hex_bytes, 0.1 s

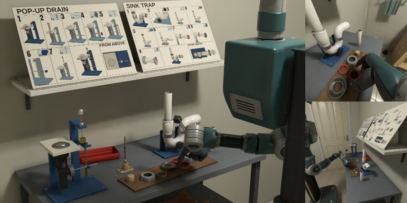R 133 706 1569, -41 82 40, 71 2 70, 31, tips 15 15 124, 15 78 125, 6 44 74, -10 40 66, -21 39 59. Base. Camera 757, 0 29 96, 100 0 0

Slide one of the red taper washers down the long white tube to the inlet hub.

7D480A849800800800AC8800800800800800800800800800800800800800800800800800800
